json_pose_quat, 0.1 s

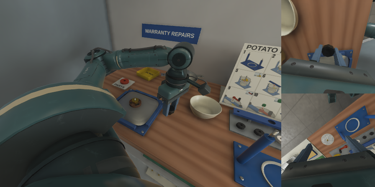R 433 -258 1054, 0 0 -100, 0 100 0, 110. L 348 259 874, 0 0 -100, -100 -7 0, 37. Base. Head 55 38. Camera 79 71 1189, 46 65 -61, 82 -58 0
{"right": {"position": [0.433, -0.258, 1.054], "rotation": [0.000, 0.001, 1.000, 0.000], "gripper": 0.110}, "left": {"position": [0.348, 0.259, 0.874], "rotation": [0.002, -0.732, 0.681, -0.001], "gripper": 0.037}, "base": [0.000, 0.000, 0.000], "head": [0.956, 0.656]}

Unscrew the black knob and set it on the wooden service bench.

{"right": {"position": [0.432, -0.258, 1.054]}, "left": {"position": [0.349, 0.257, 0.841], "rotation": [0.000, -0.729, 0.684, -0.006], "gripper": 0.000}, "head": [0.955, 0.656]}
